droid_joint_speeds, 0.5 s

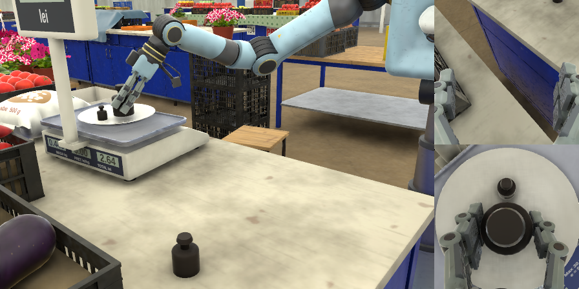R joints 36 44 73 24 -76 21, 599 -649 996, 50 -36 -79, -58 -82 1, 52. L joints 21 29 111 54 -68 150, 592 256 1059, 74 -48 -47, -61 -76 -20, 104. Torso joints 466. Camera 1208 232 1262, -70 -62 -35, -66 75 -3

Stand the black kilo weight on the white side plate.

[-0.04, 0.00, 0.00, 0.00, 0.06, 0.02, 0.59, 0.00, 0.00, 0.00, 0.00, 0.00, 0.00, 0.00, 0.000]
